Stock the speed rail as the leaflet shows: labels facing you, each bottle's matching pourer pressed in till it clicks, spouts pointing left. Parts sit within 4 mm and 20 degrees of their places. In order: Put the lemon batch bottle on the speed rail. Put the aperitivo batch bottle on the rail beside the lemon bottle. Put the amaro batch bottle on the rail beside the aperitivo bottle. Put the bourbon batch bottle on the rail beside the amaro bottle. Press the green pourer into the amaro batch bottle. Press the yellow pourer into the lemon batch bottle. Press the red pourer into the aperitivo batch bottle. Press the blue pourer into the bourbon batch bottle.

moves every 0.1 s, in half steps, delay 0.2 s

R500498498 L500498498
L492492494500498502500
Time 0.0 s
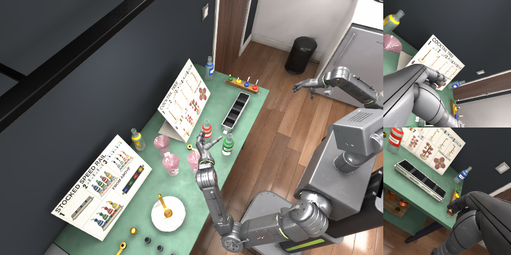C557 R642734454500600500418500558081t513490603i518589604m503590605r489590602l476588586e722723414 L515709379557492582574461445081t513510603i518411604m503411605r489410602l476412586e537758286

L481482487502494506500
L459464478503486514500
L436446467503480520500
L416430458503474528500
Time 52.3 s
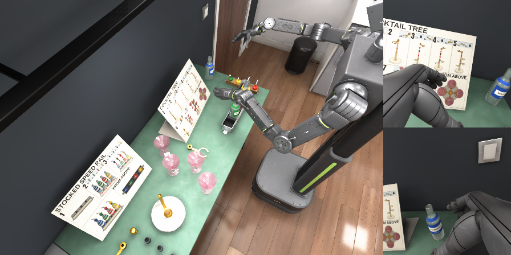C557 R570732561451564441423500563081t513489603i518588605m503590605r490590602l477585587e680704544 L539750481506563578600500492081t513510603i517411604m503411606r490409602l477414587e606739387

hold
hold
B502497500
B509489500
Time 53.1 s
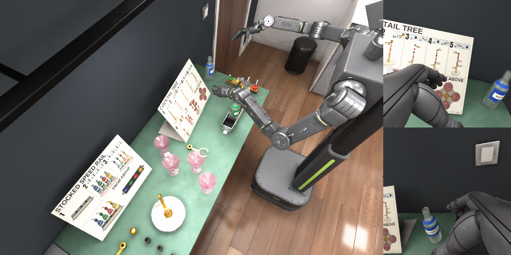C557 R568731570451564441423499563081t513489603i518588605m503590605r490590602l477585587e677704554 L537750490506562578600501492081t513511603i517411604m503411606r490409602l477413586e603739397

B539454500
B537458500
B531464501
B524473501
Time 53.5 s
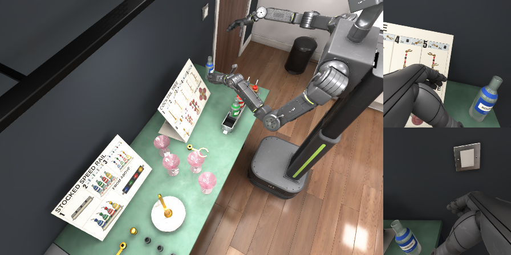C557 R562733597451564441423500563081t513489603i518588605m503590605r490590602l477585587e672704579 L532750517506563578600500492081t513511603i517411604m503411606r490409602l477413586e599739421

B514484500
hold
hold
hold
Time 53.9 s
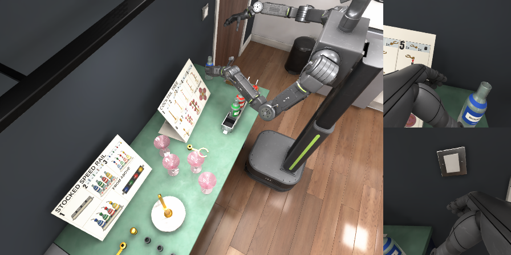C557 R560733607451564440422500563081t513489603i518588605m503590605r490590602l477585587e671704589 L529751527506563577600500492081t513511603i517411604m503411606r490409602l477413586e597739431

hold
hold
L497508520
L498514536e487492525
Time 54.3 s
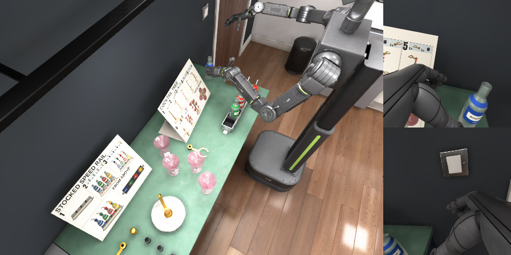C557 R561732605451564441423499563081t513489603i518588605m503590605r490590602l477585587e670704589 L530750525506562578600501492081t513511603i517411604m503411606r490409602l477413586e597739431

L495528560502498500500e472480543
L486542579e465472562
L472560583504500498500e460466572
L462570574506504498500e458460576
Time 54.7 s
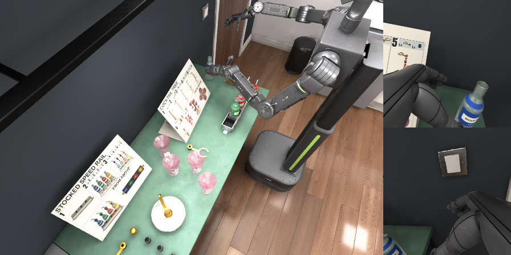C557 R561732605451564441423499563081t513489603i518588605m503590605r490590602l477585587e670704589 L528754534506562578600500492081t513511603i517411604m503411606r490409602l477413586e594737437

L463564556506504498500
L472550539506504500500
L485530519
hold
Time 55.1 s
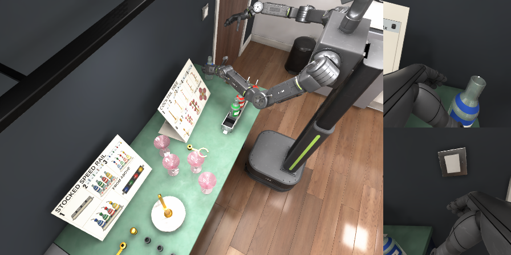C557 R560733606451564441423500563081t513489603i518588605m503590605r490590602l477585587e670704589 L523765545508560580599500490081t513511603i517411604m503411606r490409602l477413586e588731447

hold
hold
hold
hold
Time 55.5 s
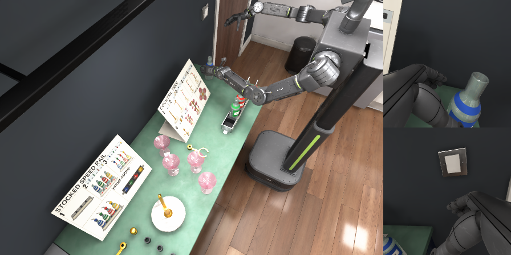C557 R561732606451564441423500563081t513489603i518588605m503590605r490590602l477585587e670704589 L522766546508559580599500490081t513511603i517411604m503411606r490409602l477413586e587730449

hold
hold
L502498494
hold
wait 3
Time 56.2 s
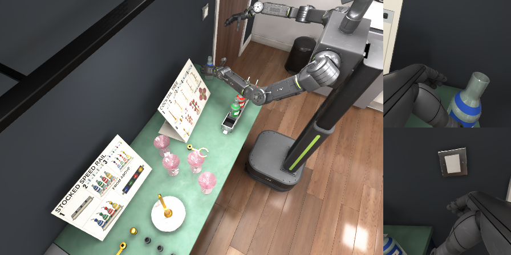C557 R561732606451564441423500563081t513489603i518588605m503590605r490590602l477585587e670704589 L522766546508559580599500490081t513511603i517411604m503411606r490409602l477413586e587730449

L504506508t500490501i500505501m500504499r500505500l500504502
L505514520
L506526538i500505501m500505500l500504502
L507534548502500498500t500494500i500505500m500506500r500504500l500505502
L508534546t500494500i500505500m500506500r500504500l500505502
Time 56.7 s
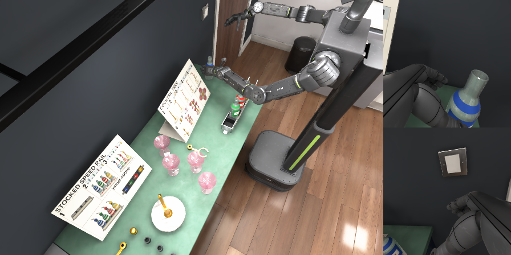C557 R561732605451564441423500563081t513489603i518588605m503590605r490590602l477585587e670704589 L522768549508559580599500490073t513501604i517416605m503415605r490414603l477419589e587728453

L506526534t500493500i500504500m500505500l500506502
L505514518t500493500i500504500m500506500r500504500l499505501
Lt500493500i500504500m500505500r500504500l499504500
Lt500499500i500504500m500505500r500504500l499501499
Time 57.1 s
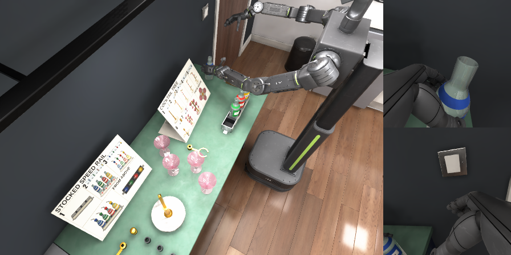C557 R561733606451564441423500563081t513489603i518588605m503590605r490590602l477585587e670704589 L523774556509558581599499489061t513495604i517422605m503422605r490419603l478428593e587723462

Li500504500m500505500r500504500l499499499
Li500504500m500505500r500504500l499497498
Li500504500m500499500r500504500l499497498
Li500504500r500504500l499496498
Lt499498500i501500500m501500500r500505500l499492498
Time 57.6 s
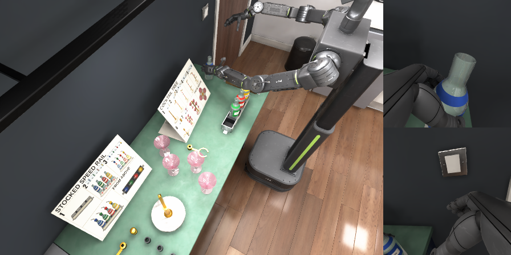C557 R560732606451564441423500563081t513489603i518588605m503590605r490590602l477585587e670704589 L523774556509558581599499490055t513494604i517427605m503427605r490424602l477432594e587722463

Lt500490500i500503500m500504500r500507500
Lt500482499i500508500m500506500l500495499
Lt501477497i499512499m500507499r500503500
hold
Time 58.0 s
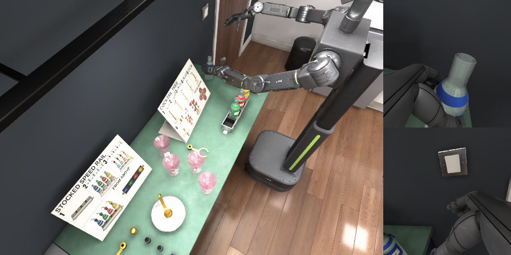C557 R561732606451564441423500563081t513489603i518588605m503590605r490590602l477585587e670704589 L523774556509558581599499490053t513493604i518428605m503427605r490429603l477426592e587722463

Lt501477496i500511499m500507499
hold
hold
L504496496t500478497r500503499
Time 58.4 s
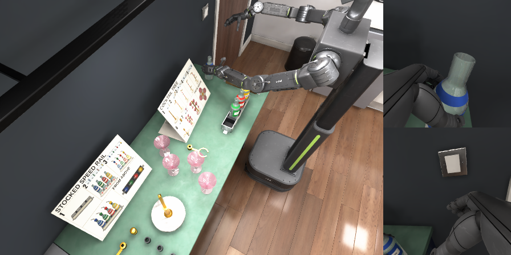C557 R561732606451564441423500563081t513489603i518588605m503590605r490590602l477585587e670704589 L523774556509559581599499490051t514492604i518429605m503428605r490429603l477426592e587722463

hold
hold
hold
L504476496
L504454492e499518472
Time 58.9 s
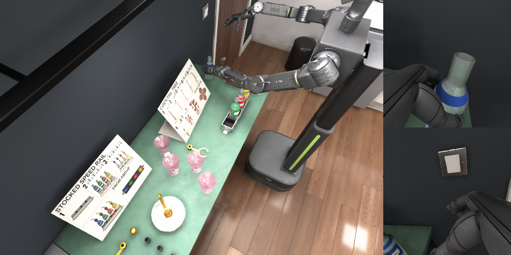C557 R561732606451564441423500563081t513489603i518588605m503590605r490590602l477585587e670704589 L523774556509559581599499490051t514492605i518429605m503428605r490429602l477426592e587723463

L505418474498502500500
L509392450
L514380419496506502500
L522382395494508502500
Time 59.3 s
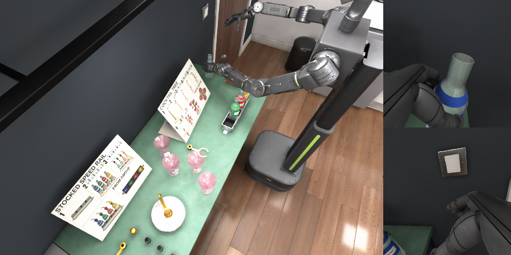C557 R560733606451564441423500563081t513489603i518588605m503590605r490590602l477585587e670704589 L524764553509559580599499489051t513492605i518429605m503428605r489429602l477426592e587727455

L525394373492512502500
L525410361492514502500e476498355
L524426351494514502500e476484349
L520438345494516502500
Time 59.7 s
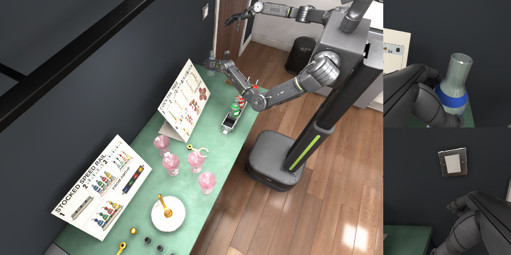C557 R561732605451564441422500563081t513489603i518588605m503590605r490590602l477585587e670704589 L526749538511562578599499486051t513492605i518429605m503428605r489429602l477426592e586731440

L516452339496516500500
L513464336496516500500
R502498496 L509476334498518500500
L507488332500518500500
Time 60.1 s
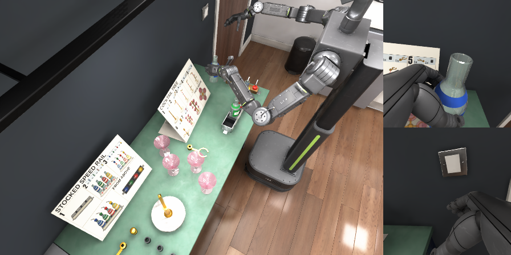C557 R560732605451564441422500563081t513489603i518588605m503590605r490590602l477585587e670704589 L529739510517565574598500478051t513492605i518429605m503428605r489429602l477426592e583726409

L507500332502518498500
L507512332504518498500
L513526334506518498500
L520536339506516498500
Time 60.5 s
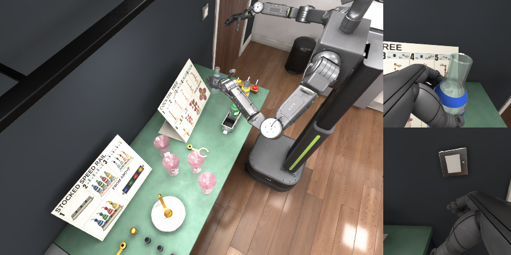C557 R560732605451564441422500563081t513489603i518588605m503590605r490590602l477585587e670704589 L530739484525565572595499468051t513492605i518429605m503428605r489429602l477426592e587713384

L540548350506516498500e568456423
L559558367506516498500
L578566390504516498500i499511499m501507499r501504500
L587568412502514500500
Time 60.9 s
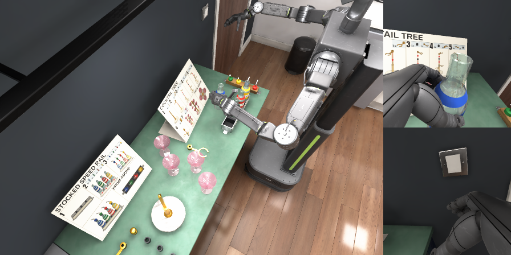C557 R560732605451564441422500563081t513489603i518588605m503590605r490590602l477585587e670704589 L536746460533562572591499459051t513492605i518429605m503428605r489429602l477426592e596703369

L575564440
L554554463500506500500
L531536482
hold
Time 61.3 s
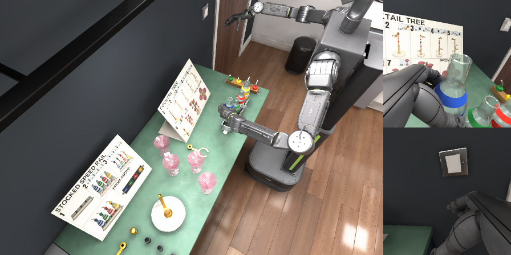C557 R561732605451564441423500563081t513489603i518588605m503590605r490590602l477585587e670704589 L548756449537561570589500454051t513492605i517429605m503428605r490429602l477426592e609708366

L506506496500500500500
hold
hold
hold
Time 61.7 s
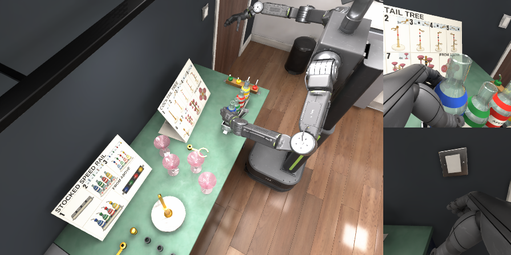C557 R560732605451564441423500563081t513489603i518588605m503590605r490590602l477585587e670704589 L549759448538561570588499453051t513492605i517429605m503428605r490429602l477426592e611709366

hold
hold
L500500502
hold
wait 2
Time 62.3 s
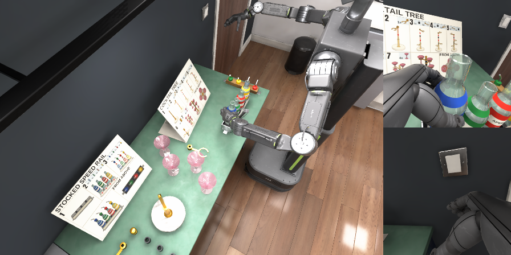C557 R560732605451564441423500563081t513489603i518588605m503590605r490590602l477585587e670704589 L549759448538561570588499453051t513492605i517429605m503428605r490429602l477426592e611709366

hold
L504500500496498502500
L504502498494498504500
L504506498494498504500
L504508498
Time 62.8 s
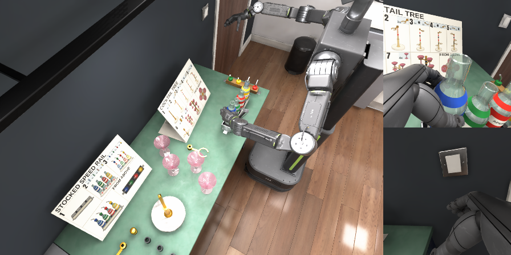C557 R560732605451564441423500563081t513489603i518588605m503590605r490590602l477585587e670704589 L549759448537562569589499453051t513492605i517429605m503428605r490429602l477426592e611709366

L504512498
L502514498498500500500
L502518498
L502524500
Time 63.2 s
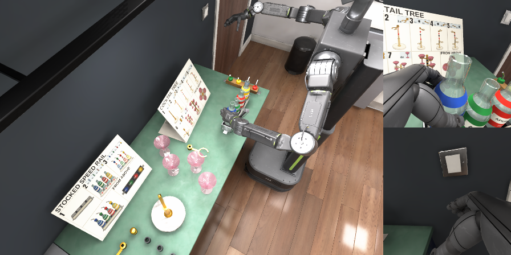C557 R560732605451564441423500563081t513489603i518588605m503590605r490590602l477585587e670704589 L550761448536564568589499454051t513492605i517429605m503428605r490429602l477426592e611709366

L502530500
L502538500
L502540498
L502540500
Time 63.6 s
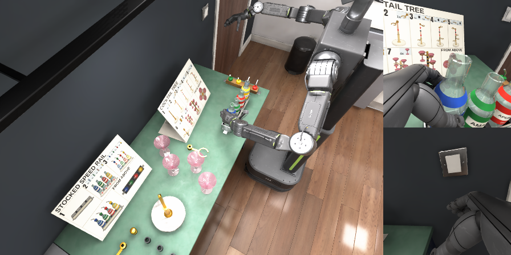C557 R560732605451564441423500563081t513489603i518588605m503590605r490590602l477585587e670704589 L550766448536564568589499454051t513492605i517429605m503428605r490429602l477426592e611712368

L502532500
L502522500
hold
hold
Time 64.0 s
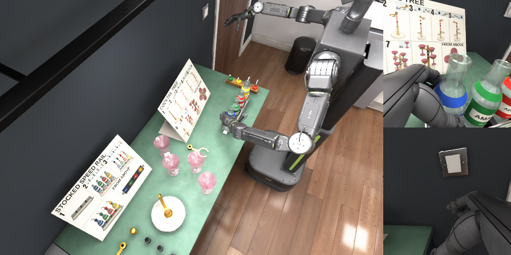C557 R560732605451564441423500563081t513489603i518588605m503590605r490590602l477585587e670704589 L549772448536564568589499454051t513492605i517429605m503428605r490429602l477426592e612717371

L502500498
hold
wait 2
Rr500498500
Ri501501500m501500500r500482501l500497501
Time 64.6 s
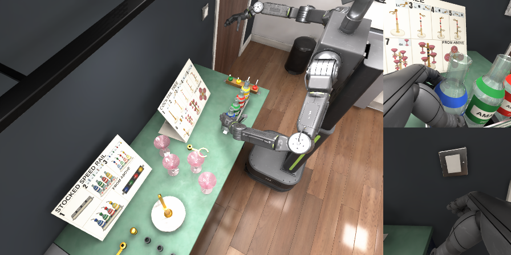C557 R560732605451564441423500563081t513489603i518588605m503590605r490590602l477585587e670704589 L550773448536564568589499454051t513492605i517429605m503428605r490429602l477426592e613717371

Ri502501500m502500500r500458490l502470503
Ri502501500r501447465l505450487
Rr502463456l505454467
Rr501484466l503476463
Rl501495474
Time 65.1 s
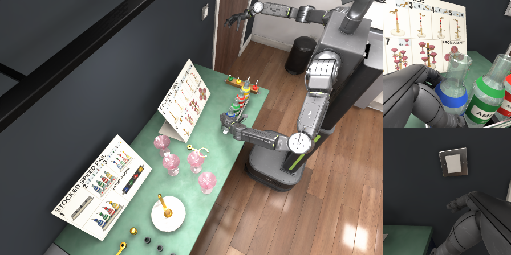C557 R560732605451564441423500563081t513489603i519589605m505590605r490549593l480556591e670704589 L550773448536564568589499454051t513492605i517429605m503428605r490429602l477426592e613717371

Rr500500497
R502500496500498500500t500502501i500498501m500497500r500501496l500501495 Lt500483498i499508500m501505500r501502500
R503512484502492500500t500508501i500492501m500491500 L502498500t500494500i499503500m500502500r500501500
R502528466504484500500t500511501i500488501m500488500 L502496500t500501500i500499500m500499500r500499500
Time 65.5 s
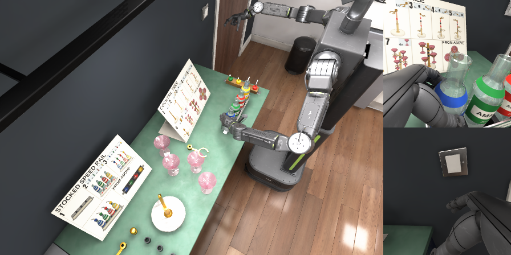C557 R560732605451564441423500563081t513489603i520589604m505590605r491533559l482532552e670704589 L550773448536564568589499454051t513492605i517429605m503428605r490429602l477426592e613717371

R503552440506472500500t500512501i500490500m500488500 Lt500501500i500499500m500499500r500499500l500499500
R502574416508460502500t500507500m500494500 Lt500501500i500498500m500498500r500498500l500498499
R503592396510452503500t500505500i500500499m500495500 Lt500502500i500497500m500497500r500497500l500497499
R504600384512448503500t500504500i500497500m500496500 L502496498t500506500i500495500m500494500r500494500l500494498
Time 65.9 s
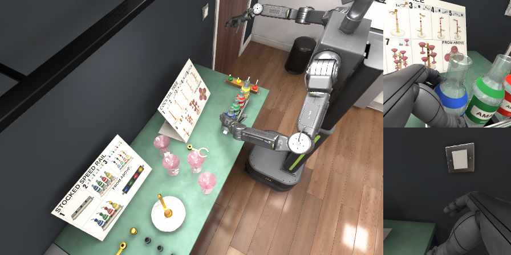C557 R561738599457566438417498555063t513501605i520576606m505577605r491534556l482533550e668708586 L550773448536564568589499454055t513494605i517428605m504427605r490428602l477425592e612717371

R504604380512448505500t500505500i500498500 L497490488t500511500i500490500m500490500r500490500l499489495e494490494
R504606378512450505500t500502500i500499500 L489478475t500514499i500486499m500487500r500485500l500492496e493482488
R506608376510454505500t500503500i500499500m500498500 L478454461502506500500t500511498r500490500l500494497e485470483
R506606376510458505500t500499500m501500500 L470428454502512500500m500494500r500494500l499495497
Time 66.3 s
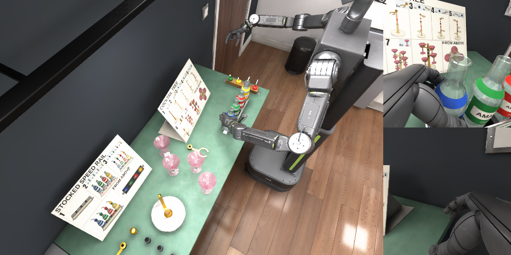C557 R561754581475569432405494530054t513506605i520574606m505573605r491534556l482533550e664716579 L549772447536564568589499454071t513502605i517420606m503419605r490420602l477419589e612716370

R506600382508466504500 L468408460502524500500r500497500l499495497
R504594392506474504500m500501500 L470402470502532500500t500501500l499496498
R502576416504484504500 L477412483502532502500l499496498
R501558438502490502500 L484432491500528502500
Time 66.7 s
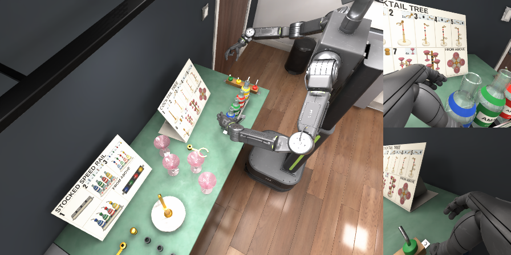C557 R562769564487572432401491509053t513507605i520573606m505572605r491534556l482533550e659722573 L545763441540564566586499449081t513510603i517411604m503411605r490411602l477416588e609711367

R502534464 L494456496
hold
hold
hold
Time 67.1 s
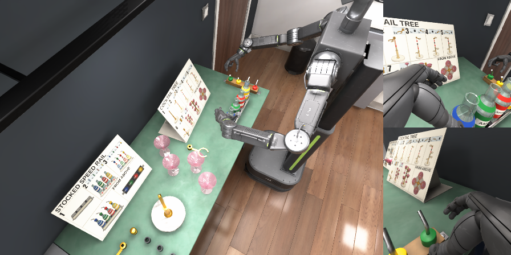C557 R562781552492573432401490501054t513506605i520573606m505573605r491534556l482533550e656727565 L542751439549564559577500436081t513511603i517411604m503410605r490410602l476412586e603705367

R502500500
hold
hold
hold
